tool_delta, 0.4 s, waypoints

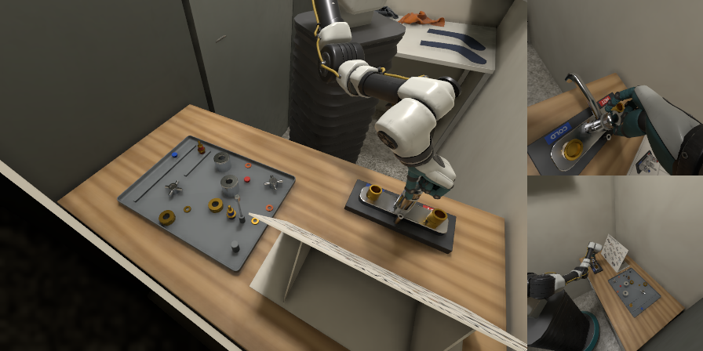R 340 472 344, 1 100 0, 99 -1 -10, 7, tips -3 32 124, 33 62 125, 6 45 69, -10 42 62, -22 41 56. Base. Camera 589, -3 76 65, 100 4 0

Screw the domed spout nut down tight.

R500500500500500500493t513508499i492491497m500500499r500500500l501500499 B500500500
